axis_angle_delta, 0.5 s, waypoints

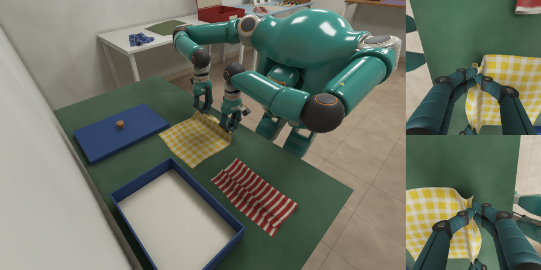R 351 -233 851, -1 1 -100, -100 7 1, 0, tips 0 -6 147, 12 5 148, -12 5 148. L 362 -60 850, 0 0 -100, 100 -8 0, 0, tips 0 10 145, 12 -2 145, -12 -1 147. Base. Camera 860 352 1375, -49 -57 -66, -75 67 -2

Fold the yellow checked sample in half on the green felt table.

right position: 1.9 -0.1 2.0; rotation: 0.25 -0.97 -0.07 0.8; gripper: 0.0; thumb: 0.0 1.5 -0.7; index: 0.0 -1.2 -0.5; middle: 0.0 -1.3 -0.6
left position: 1.9 -0.1 2.0; rotation: 0.25 0.96 -0.15 0.5; thumb: 0.0 -1.2 -0.5; index: 0.0 0.7 -0.4; middle: 0.0 1.1 -0.5
base: 0.0 0.0 0.0
